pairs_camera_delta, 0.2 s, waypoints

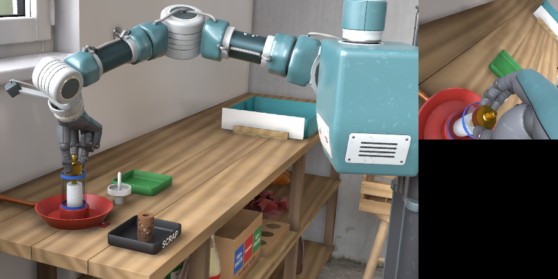R -286 52 1286, -5 97 25, 20 -24 95, 26, tips 16 27 124, 24 68 125, 6 69 125, -10 43 56, -22 42 51. Base. Camera 502, 4 -97 -25

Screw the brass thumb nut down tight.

position x=+2 y=-2 z=-1 rotation rx=-0.5 ry=+9.7 rz=+2.4 grip=-14 thumb thumb_x=+0 thumb_y=+7 thumb_z=-2 index index_x=-1 index_y=-3 index_z=-1 middle middle_x=+0 middle_y=-3 middle_z=-1 ring ring_x=+0 ring_y=+0 ring_z=+0 little little_x=+1 little_y=-2 little_z=+1 | base forward=+0 left=+0 turn_left=+0.0
